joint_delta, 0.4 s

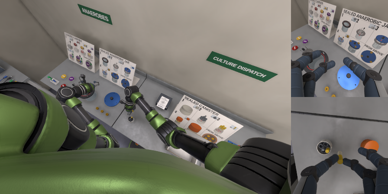R joints -49 21 69 33 -108 63, 366 180 945, 6 1 -100, 98 -17 6, 24, tips 0 -10 145, 12 49 146, -12 13 145. L joints 53 -7 124 57 -97 51, 454 473 1148, 72 30 -62, 31 -95 -10, 33, tips 0 17 145, 12 -49 146, -12 -16 147. Torso joints 803. Base. Camera 94 14 1789, 44 8 -89, 18 -98 0

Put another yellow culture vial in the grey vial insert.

R450489486528514521485t500503499i500500500m500495498 L499500500500501500499t500499500i500500500m500501500
